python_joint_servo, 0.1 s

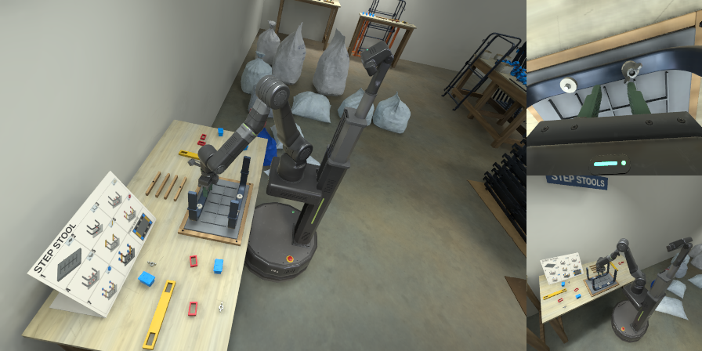R joints -44 42 91 -1 47 54, 451 284 76, 0 -1 -100, -16 -99 1, 40. Torso joints 410. Base. Camera 224 1138 1047, -1 -73 -68, -98 -13 16
arm.servo_j([-0.767, 0.733, 1.596, -0.010, 0.813, 0.936])
arm.gripper.move(0.040)
torso.move(0.410)
base.move(0.000, 0.000, 0.000)

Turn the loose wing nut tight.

arm.servo_j([-0.750, 0.769, 1.516, 0.006, 0.858, 0.812])
